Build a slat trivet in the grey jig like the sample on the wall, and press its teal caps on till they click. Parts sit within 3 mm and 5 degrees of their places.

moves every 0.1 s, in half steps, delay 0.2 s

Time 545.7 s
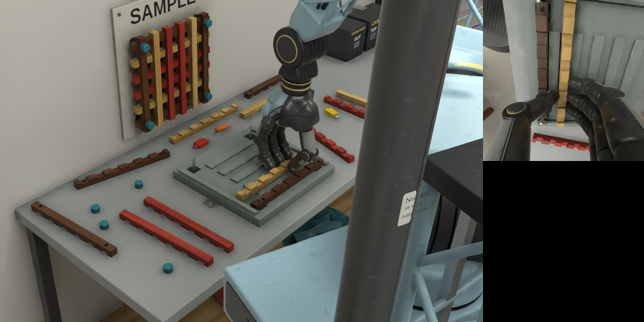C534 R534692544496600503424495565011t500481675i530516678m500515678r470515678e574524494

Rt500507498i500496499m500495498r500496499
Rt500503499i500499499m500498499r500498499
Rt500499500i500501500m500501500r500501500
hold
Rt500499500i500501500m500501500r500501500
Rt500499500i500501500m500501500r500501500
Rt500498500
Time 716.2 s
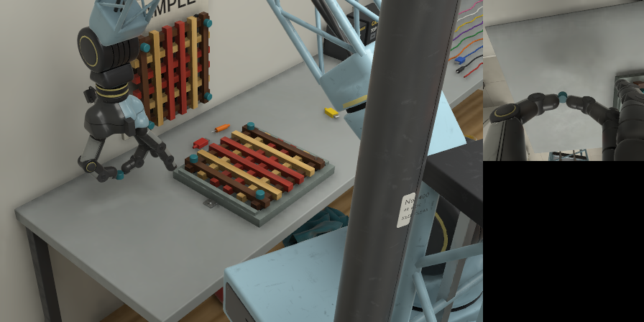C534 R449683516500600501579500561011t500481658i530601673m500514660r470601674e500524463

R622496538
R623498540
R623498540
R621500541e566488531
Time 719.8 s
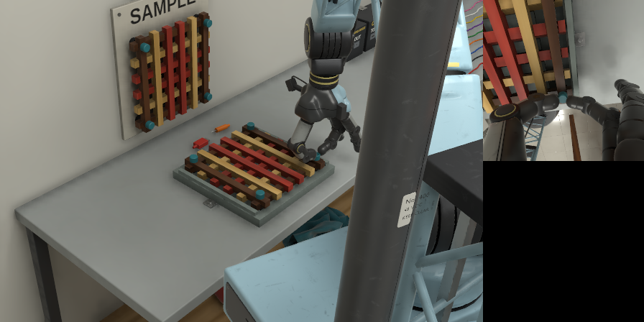C534 R551690547502600501579498561011t500481658i530600674m500515660r470601674e554521489

R499504498
R499506498
R500508500
R500510500
R500512500
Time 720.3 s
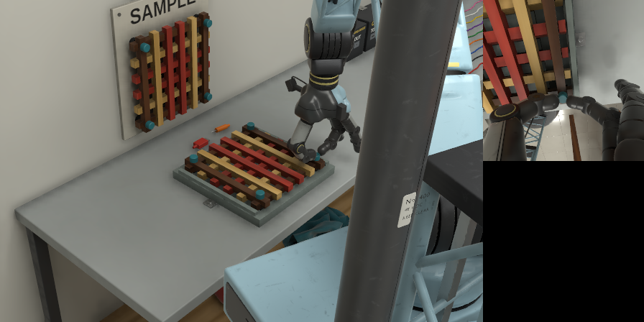C534 R551691547502600501579498561011t500481658i530600674m500515660r470601674e554521489

R502514499
hold
R500512500
hold
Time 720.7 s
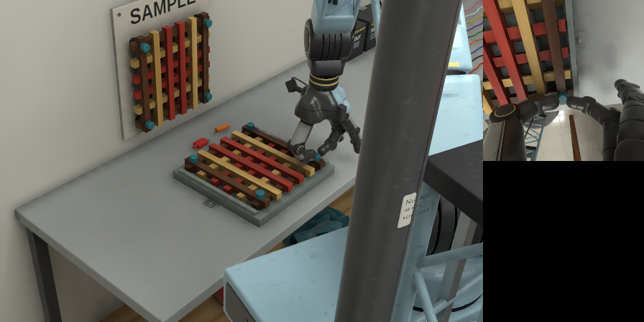C534 R551691547502600501579498561011t500481657i530600674m500515659r470601674e554522490

hold
hold
R500502500t500502500m500495499
R500496500t500501500m500498500
R500496500t500500499m500501500
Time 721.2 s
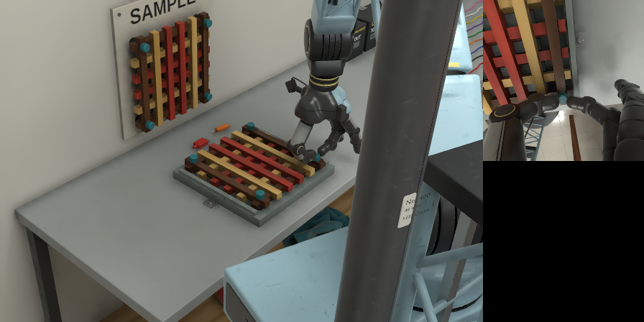C534 R551691547502600501579498561011t500481657i530600673m500515659r470601674e554522490

Rt500499499
Rm500502499
Rt500497500i500503498m500503500r500503498
Rt500495501i500513493m500506500r500513492
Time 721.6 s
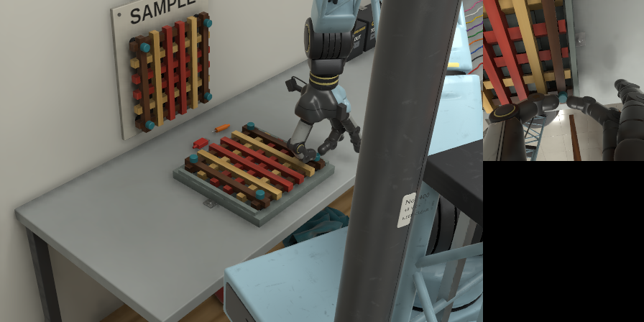C534 R551691547502600501579498561012t500481657i530600673m500515660r470601674e554521489

Rt500496501i500515491m500506501r500516490
Ri500515490r500516489
R500498500t500500501i500513490m500501501r500512491
R500488500t500497500m500503500r500508493
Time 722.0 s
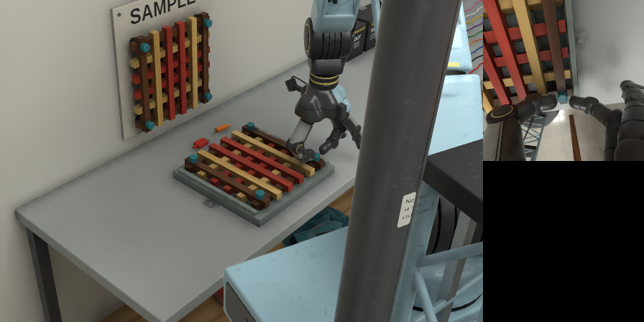C534 R551690547502600501579498561021t500477657i530610668m500520660r470611668e554521489

R500474500t500493500i500506495m500507500
R500450500t500490500m500510500
R500424500t500488502m500511501
R500398500t500488508i500501499m500511507r500501499
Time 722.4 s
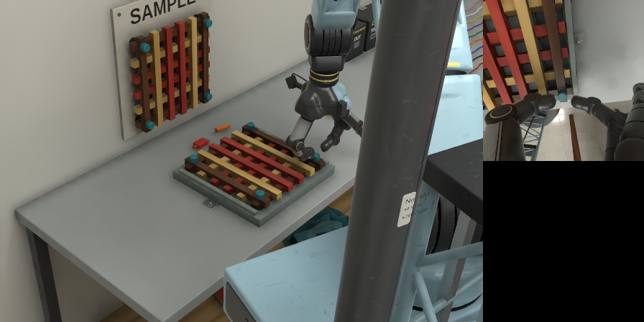C534 R551688548502600501579498561027t500474657i530623658m500524660r470623658e554520488

R497386502t500488512m500510511
R489390509t500488516m500507513
R479406519t500488512m500511511
R463436533t500489507m500512507
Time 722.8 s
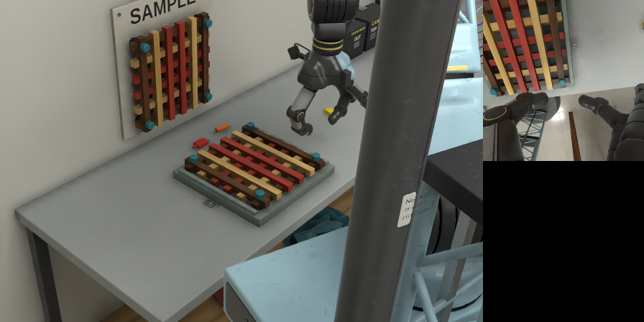C534 R551669548502600501579498561055t500460664i530624657m500539667r470624657e555510474

R449466543t500490502m500511503
R440492551
R440504551498498501500
R455508538
